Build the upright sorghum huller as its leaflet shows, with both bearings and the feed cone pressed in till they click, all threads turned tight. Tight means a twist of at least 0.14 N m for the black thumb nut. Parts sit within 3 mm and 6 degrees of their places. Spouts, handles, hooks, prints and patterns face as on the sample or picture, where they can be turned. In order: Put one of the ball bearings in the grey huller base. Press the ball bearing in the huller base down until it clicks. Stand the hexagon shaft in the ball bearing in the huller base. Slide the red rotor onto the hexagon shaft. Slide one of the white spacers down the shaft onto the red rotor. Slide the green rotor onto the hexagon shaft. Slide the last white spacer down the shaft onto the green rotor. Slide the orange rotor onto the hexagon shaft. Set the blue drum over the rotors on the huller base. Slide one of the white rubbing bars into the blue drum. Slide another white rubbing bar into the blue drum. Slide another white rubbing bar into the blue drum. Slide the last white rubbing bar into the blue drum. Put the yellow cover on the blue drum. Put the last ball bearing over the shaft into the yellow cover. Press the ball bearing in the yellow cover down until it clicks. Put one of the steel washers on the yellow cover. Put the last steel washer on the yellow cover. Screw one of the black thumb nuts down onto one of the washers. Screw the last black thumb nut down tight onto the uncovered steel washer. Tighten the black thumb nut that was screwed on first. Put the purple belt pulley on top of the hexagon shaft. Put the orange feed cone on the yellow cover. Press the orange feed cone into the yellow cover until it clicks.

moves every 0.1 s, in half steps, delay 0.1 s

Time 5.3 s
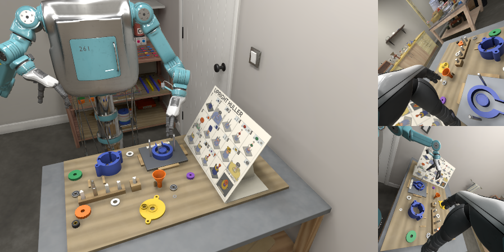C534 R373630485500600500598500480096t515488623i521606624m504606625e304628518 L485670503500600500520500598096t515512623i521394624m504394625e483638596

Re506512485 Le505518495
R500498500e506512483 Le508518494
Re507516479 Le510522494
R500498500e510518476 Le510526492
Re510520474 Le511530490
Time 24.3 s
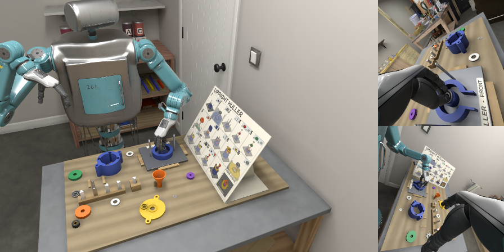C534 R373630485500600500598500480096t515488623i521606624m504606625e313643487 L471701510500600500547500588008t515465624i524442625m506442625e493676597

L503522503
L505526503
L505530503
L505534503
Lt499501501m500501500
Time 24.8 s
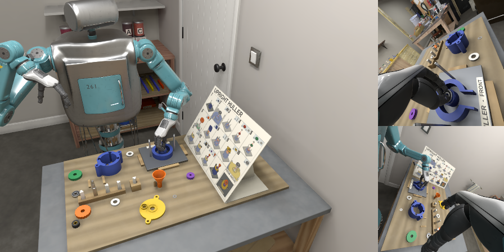C534 R372630485500600500598500480096t515488623i521606624m504606625e313644487 L471702510500600499547501588008t516464624i524441625m507441625e493676598

L503528503
L501520502
L500510502
L498500500t499502501
L498496500
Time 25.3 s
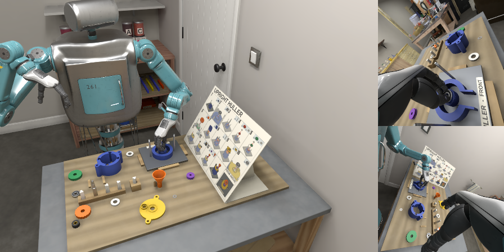C534 R372631485500600500598500480096t515488623i521606624m504606625e313644487 L471702510500600500547500588007t515464624i524441626m507442625e493676597

hold
L500496500
L500498500t500499500
Lt500499499
hold
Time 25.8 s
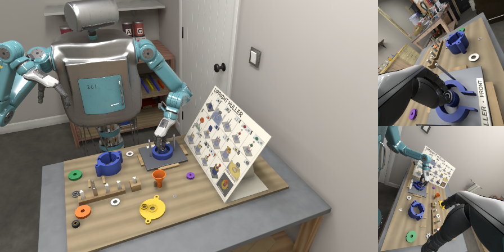C534 R373630485500600500598500480096t515488623i521606624m504606625e313643487 L471701510500600500547500588008t515465625i524442625m507442625e493675597

L500492500
L500484500
L500480500
L500482500
L500488500
hold
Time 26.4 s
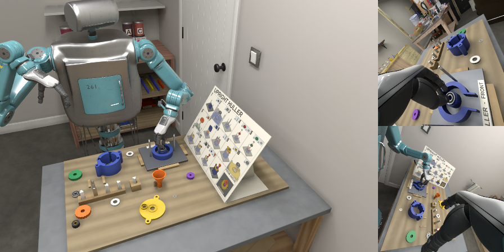C534 R373630485500600500598500480096t515488623i521606624m504606625e313643487 L471697510500600500547500588008t515465624i524442625m507442625e494675596

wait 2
Lt500502501i500498501
Lt500511503i500486503m499506494
Lt500524503i498474503m498516475
Lt501537500i496465500m499515460
Lt501532498i493470497m500506460
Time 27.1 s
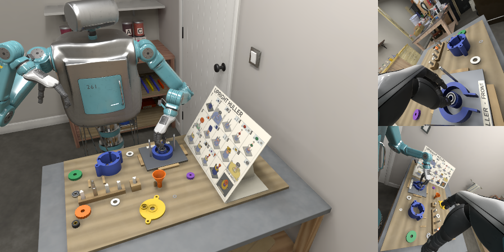C534 R373630485500600500598500480096t515488623i521606624m504606625e313643487 L471697510500600500547500588021t515475627i524428628m506450616e495675595

Lt500524496i493478495m501500476
Lt500513496
Lt500507498m501499496
hold
hold
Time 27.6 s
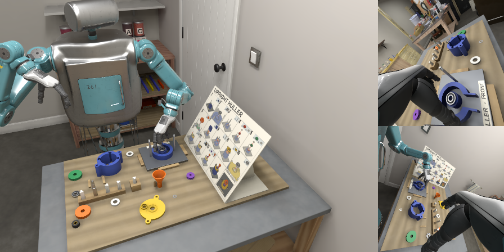C534 R373630485500600500598500480096t515488623i521606624m504606625e313643487 L471697510500600500547500588070t515511623i515395624m506457576e495675595

hold
L498488500t500490501i500505501
L497472495t500488501i500511501
L486452482t500488501i500513501e501500459
L471442466t500488500i500509499
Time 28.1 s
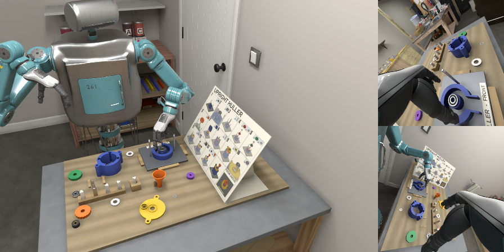C534 R373630485500600500598500480096t515488623i521606624m504606625e313643487 L471693509500600500547500588057t516502624i515404626m506456574e495674594

L451446445t500487500i500509499
L437458428t500488500i500511500
L427474417500500502500t500488500i500513500
L423484414t500489500i500512500
L422492414t500491500i500512500
